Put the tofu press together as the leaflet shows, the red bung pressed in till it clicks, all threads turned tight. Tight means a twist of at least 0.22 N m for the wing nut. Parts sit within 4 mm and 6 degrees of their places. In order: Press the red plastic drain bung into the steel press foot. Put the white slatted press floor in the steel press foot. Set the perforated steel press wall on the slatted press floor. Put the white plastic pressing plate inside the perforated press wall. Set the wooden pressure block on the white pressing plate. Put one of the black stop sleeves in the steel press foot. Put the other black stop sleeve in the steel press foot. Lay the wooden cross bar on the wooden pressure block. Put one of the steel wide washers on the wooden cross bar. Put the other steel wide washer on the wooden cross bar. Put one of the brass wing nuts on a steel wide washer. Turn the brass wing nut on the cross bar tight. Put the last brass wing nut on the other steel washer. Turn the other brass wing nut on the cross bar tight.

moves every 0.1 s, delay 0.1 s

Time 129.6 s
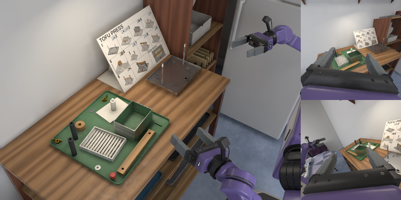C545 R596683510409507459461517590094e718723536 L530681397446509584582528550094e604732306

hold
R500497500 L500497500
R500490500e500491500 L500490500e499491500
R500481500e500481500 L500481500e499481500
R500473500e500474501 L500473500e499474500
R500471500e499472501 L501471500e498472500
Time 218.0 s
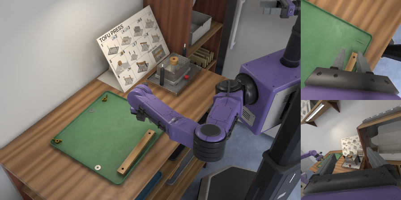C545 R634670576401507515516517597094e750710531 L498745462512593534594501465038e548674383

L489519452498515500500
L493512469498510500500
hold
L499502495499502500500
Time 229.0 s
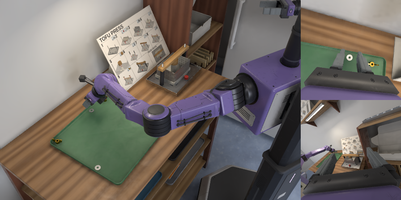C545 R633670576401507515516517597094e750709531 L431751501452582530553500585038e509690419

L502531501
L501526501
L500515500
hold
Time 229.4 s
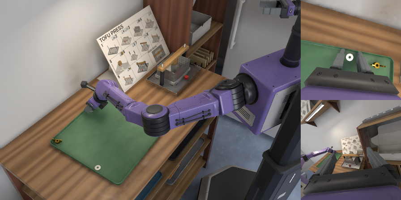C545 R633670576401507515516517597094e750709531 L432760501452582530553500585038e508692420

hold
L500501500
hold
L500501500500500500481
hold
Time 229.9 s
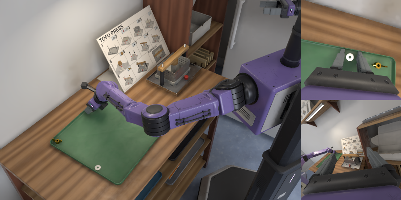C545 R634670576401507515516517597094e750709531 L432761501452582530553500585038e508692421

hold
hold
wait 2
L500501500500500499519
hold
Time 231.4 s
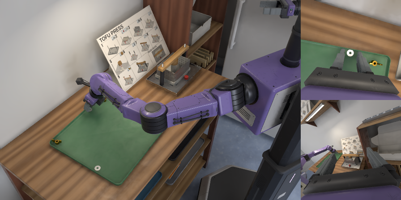C545 R634670575401507515516517597094e750709531 L432757500465591522553500585038e506694426

L503495499487501480500
L503494499488501481500
L503493499489501482500
L502493500491500486500
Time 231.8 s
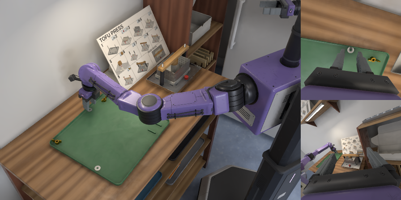C545 R633670576401507515516517597094e750709531 L433755500491599507555500584038e503697446

hold
hold
hold
hold
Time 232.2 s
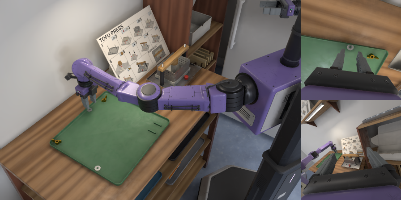C545 R633670576401507515516517597094e750709531 L433753500500600501555499584038e503697453

hold
L500514499
L500526498
L500531498
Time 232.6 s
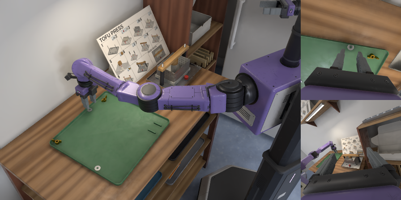C545 R634670576401507515516517597094e750709531 L433754500500600500555500584038e503697453

L499525499
L499515500
hold
hold
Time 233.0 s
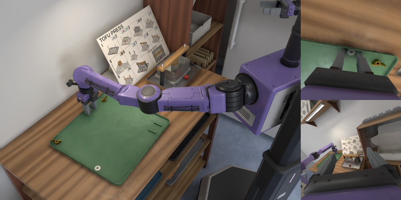C545 R633670576401507515516517597094e750709531 L433763500500600500555500584038e503700454

hold
L500501500500500500481
hold
hold
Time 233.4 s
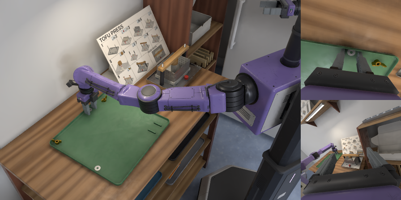C545 R634670576401507515516517597094e750709531 L433763500500600500555500584031e503700455

hold
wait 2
L502501499
L503497498
L503484498
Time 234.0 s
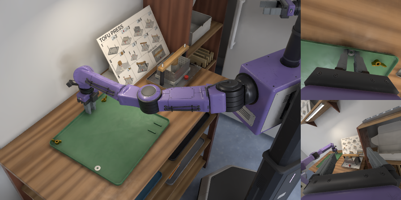C545 R634670576401507515516517597094e750709531 L433763500500600500555500584023e503700454

L501467499
L501449499
L501438500
L504433503
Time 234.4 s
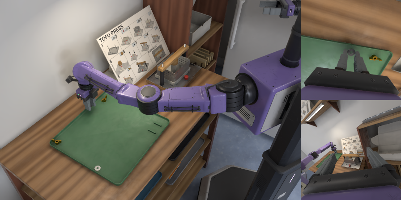C545 R633670576401507515516517597094e750709531 L434751499500600501555500584023e503695450

L509435506
L521444515
L534456524e499490494
L545472533
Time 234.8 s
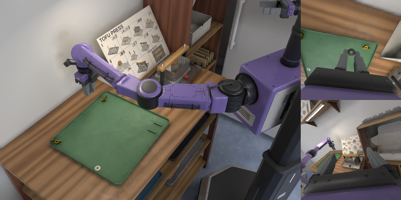C545 R633670576401507515516517597094e750709531 L436732501499600501555500584023e503689450

L552484538500499499500
L555493540
L556497541500499499500
L556499542
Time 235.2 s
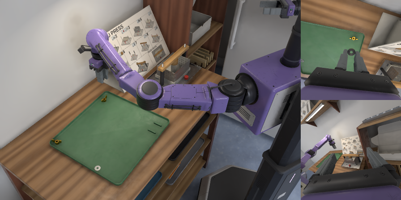C545 R634670576401507515516517597094e750709531 L453725513499600500554500584023e503688447

L557499542
L557499542
Re500499500 L556498541e501505522
L556498541e501506526
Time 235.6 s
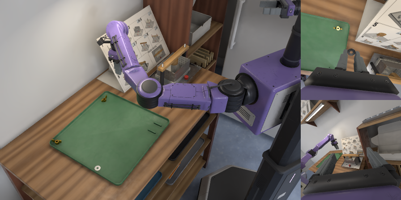C545 R634670576401507515516517597094e750709531 L474724529499600500554500584023e503689453

L556498541
L556498541
L555498541500499500500
L555498540
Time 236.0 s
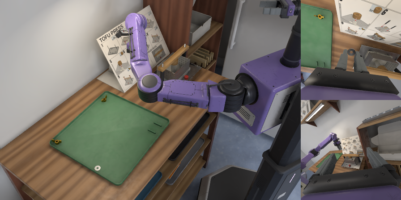C545 R633670576401507515516517597094e750709531 L491723541500600500554500584023e504690461

L555498540
L555498540
L555498541e517503544
L555498541
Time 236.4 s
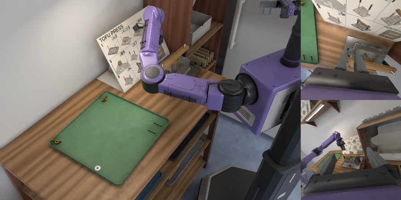C545 R633670576401507515516517597094e750709531 L510723555499600500553501585023e507690474

L556498541
L556497541
L556498540
L555498540501499500500
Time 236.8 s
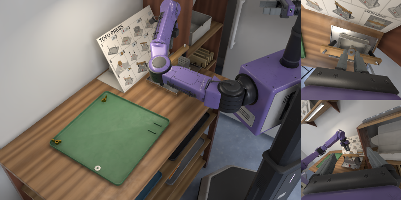C545 R633670576401507515516517597094e750710531 L529722569500600500553501585023e515690489

L553499539
L545503534
L534507525
L519508515
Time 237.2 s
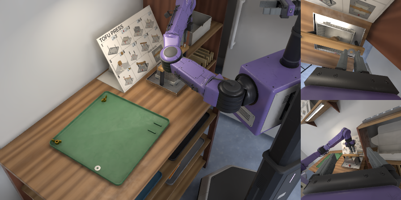C545 R634670576401507515516517597094e750710531 L547722582499600500552501585023e527688503

L508505506
hold
hold
hold
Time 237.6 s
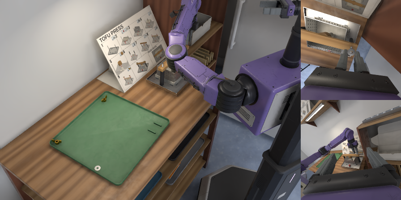C545 R633670576401507515516517597094e750710531 L552724585499600500552500585023e532689507

hold
L499504501
L499508501
L499511501
L500510500
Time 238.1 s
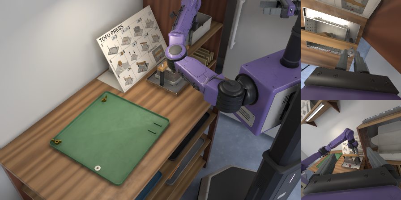C545 R634670576401507515516517597094e750710531 L552725586500600500552500585023e532690507

hold
hold
hold
hold
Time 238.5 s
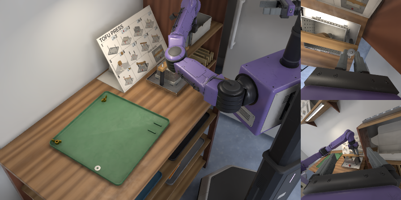C545 R634670576401507515516517597094e750710531 L552727586500600500552500585023e531692506

L500505500
L500510500
L500512500
L500510500500500499500
hold
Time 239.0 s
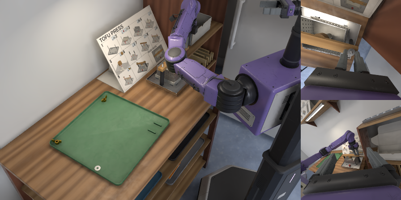C545 R634670576401507515516517597094e750710531 L552730586500600500552500585023e531693506

L500502500500500500513
hold
hold
hold
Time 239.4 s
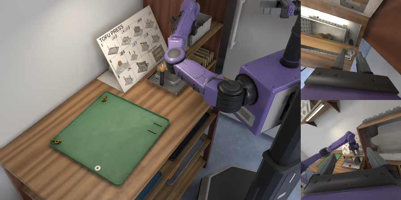C545 R634670576401507515516517597094e750710531 L552731586500600500552500585036e531694506

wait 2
L500484500500499500500
L499467499500498500500e502482502
L496450494500494500500e500474500
L492447486500491500500
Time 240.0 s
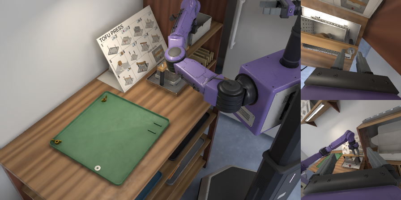C545 R633670576401507515516517597094e750710531 L552727586500600500551500586036e531691506

L483464471500488500500
L474485456499488499500
L467503446499488499500
L464511441499488499503
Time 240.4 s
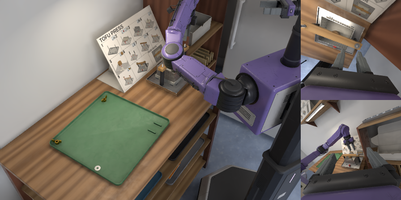C545 R634670576401507515516517597094e750709531 L547713578500600501541499591036e525686501

L464513440499488500500
L465513440499488500500
L466513440499489500500
L465513440499489500500
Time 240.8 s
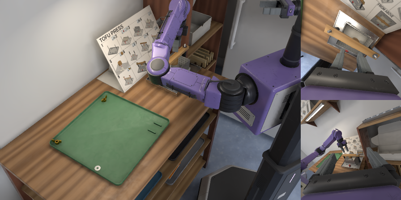C545 R633670576401507515516517597094e750709531 L535717558500600501527499596039e511691483

L465514440499488500500
L465514440499488500500
L465513441499488500500
L465513441499489500500
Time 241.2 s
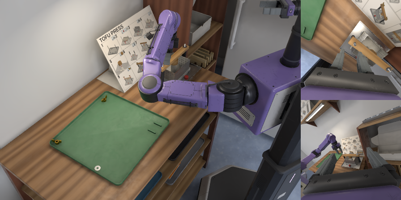C545 R633670576401507515516517597094e750709531 L523721538500600501514499599039e504695461

L465513440498489500500
L465513440498489500500
L465513440499488500500
L465513441499488500500
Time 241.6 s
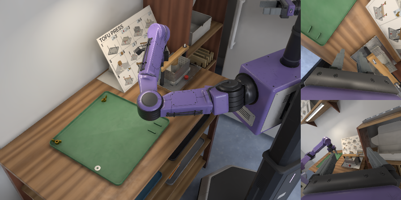C545 R633670576401507515516517597094e750709531 L509726516500600500499500600039e504693432

L466512441499488500500
L466512441499489500500
L465512441500489500500
L465512441500489500500e530484455
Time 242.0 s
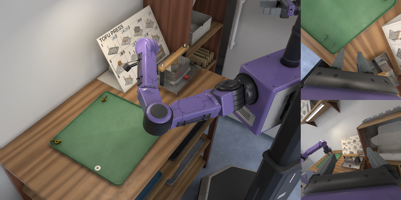C545 R634670576401507515516517597094e750709531 L497731496500600500485500599039e513685412

L465512441500488500500
L466512442500488500500
L465512442500488500500
L466512442499489500500
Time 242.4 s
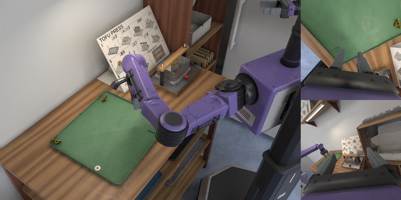C545 R634670576401507515516517597094e750709531 L487734478500600500473500596039e520682401

L465512441499489500500
L466512441499488500500e519494484
L465512441500488501500e516493488
L465512441500488501500
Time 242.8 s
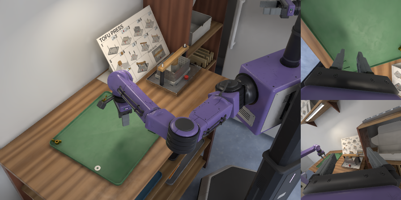C545 R634670576401507515516517597094e750709531 L474739459501600500461500592039e528680394

L465512442500489501500
L465512442499489500500
L466513442499489500500
L467515444499489500500
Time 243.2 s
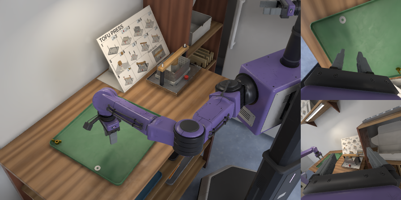C545 R634670576401507515516517597094e750709531 L462743439500600501448500586039e531679391

L474522457500491501500
L483527472500494501500
L492522487
hold
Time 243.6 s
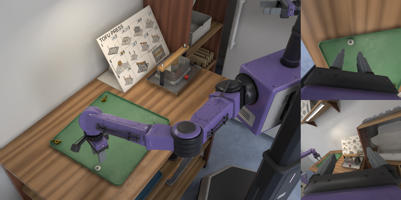C545 R634670575401507515516517597094e750709531 L453750423501600501439500579039e530682392

hold
hold
L500500500
hold
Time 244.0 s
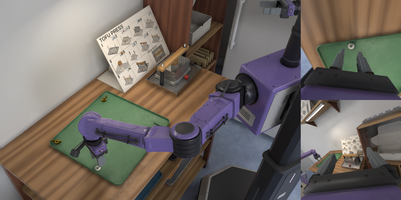C545 R634670576401507515516517597094e750709531 L452753421500600500439500579039e530683392

L499508500
L499521499e496501503
L499529498e494504504
L500529498e494504504
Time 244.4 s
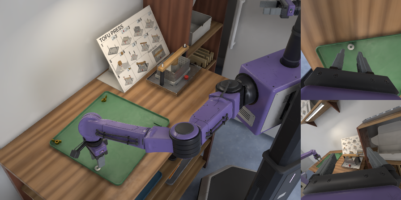C545 R634670576401507515516517597094e750709531 L452755421500600500439500579039e529683393

L500521499e496507502
hold
hold
L500501500500500500480
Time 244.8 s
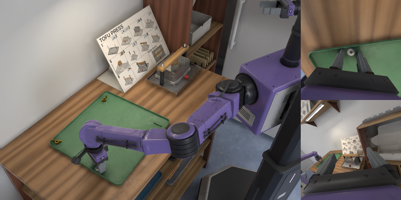C545 R633670576401507515516517597094e750709531 L452763421500600500439500579039e528685393

hold
hold
hold
hold
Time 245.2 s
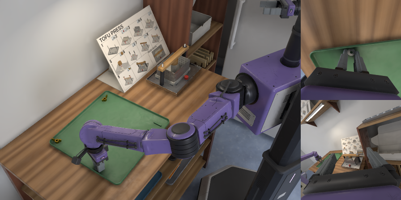C545 R634670576401507515516517597094e750709531 L452763421500600500439500579023e528685394

hold
L504489507500504500500
L508478515500508500500
L517472531500512500500
L525474544500514500500
L530478554500515500500
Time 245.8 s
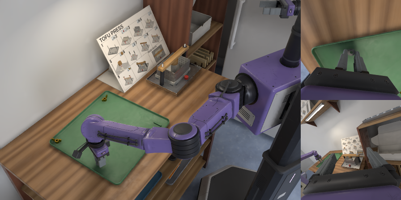C545 R633670575401507515516517597094e750709531 L454758425500600500445500583023e529683392

L531479556500515499500e499493502
L532480557500515499500e495494505
L532480557500515499500e492496507
L533480558500515499500e489499509
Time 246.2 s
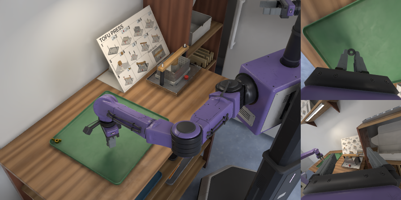C545 R633670576401507515516517597094e750709531 L465750444500600500460500592023e530681392

L532480558500515500500e487500511
L532480558500515500500
L532481557500516499500
L532480557501516499500
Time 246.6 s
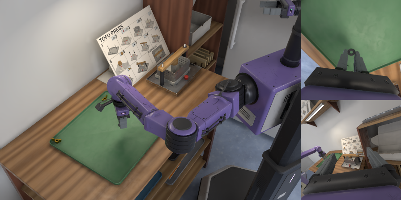C545 R634670576401507515516517597094e750709531 L476743463499600499477500597023e525681396

L532480557501515499500
L532480557501515500500
L532480557500515500500
L532480557500515500500
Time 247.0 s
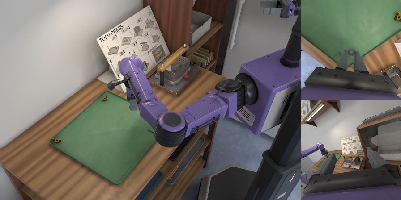C545 R634670575401507515516517597094e750709531 L487736483500600500495500600023e517684405

L532480557500515500500
L532480557500515500500
L531480557500515500500
L531480558500515499500
